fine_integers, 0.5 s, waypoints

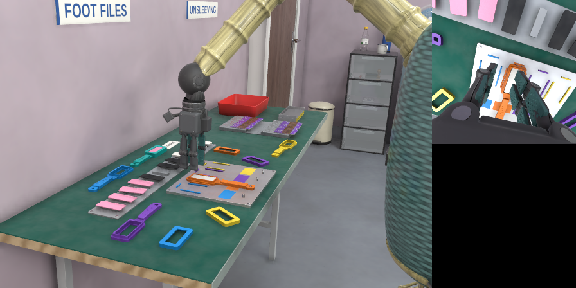R 721 -85 77, 1 0 -100, 12 -99 0, 38. Camera 108 985 503, 43 -85 -29, -89 -46 3
72104,-8536,7688,-31323,-1846,-117,3751

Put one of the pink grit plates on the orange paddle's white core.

81382,9685,7090,-31365,-1709,-133,3751
